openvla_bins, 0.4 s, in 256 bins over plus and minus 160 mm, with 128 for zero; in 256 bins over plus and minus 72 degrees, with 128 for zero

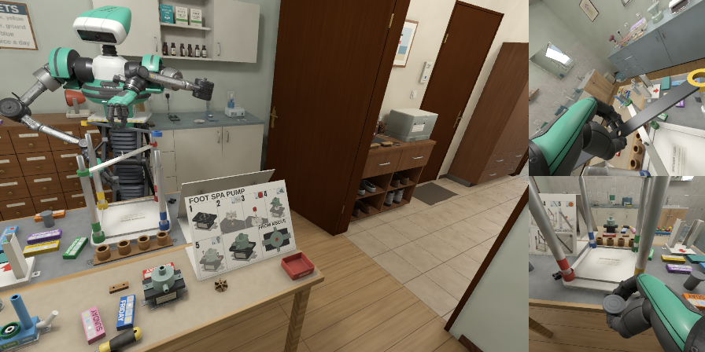R -752 27 1336, 48 70 53, 28 45 -85, 20, tips 15 27 124, 25 62 125, 5 63 125, -10 43 56, -22 42 51. L -555 -192 1021, -7 95 30, 33 -26 91, 16, tips 15 -30 124, 24 -61 125, 7 -61 125, -10 -43 56, -22 -42 51. Base. Camera 772, 8 -89 -44

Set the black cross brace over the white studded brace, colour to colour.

128 128 128 128 128 128 13 128 128 128 128 128 128 128 128 128 128 128 128 128 128 128 122 148 137 140 129 129 3 128 128 128 128 128 128 128 128 128 128 128 128 128 128 128 128 128 128
